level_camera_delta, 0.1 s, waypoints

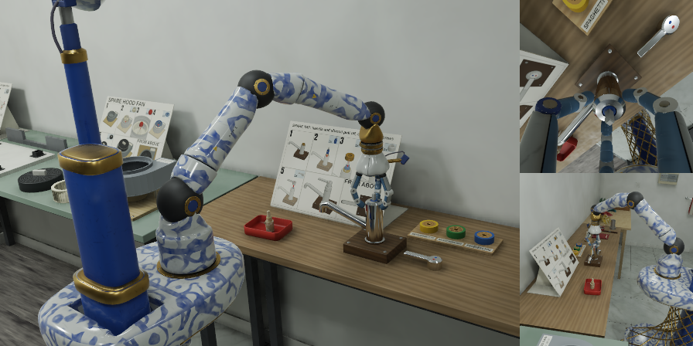R 258 730 1659, 1 100 0, -43 0 -90, 49, tips 0 -29 146, 30 17 146, -29 17 146. Camera 1659, -3 35 94, 100 9 0

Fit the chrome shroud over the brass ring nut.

R500477500501500500515t500490501i505503501m494504500
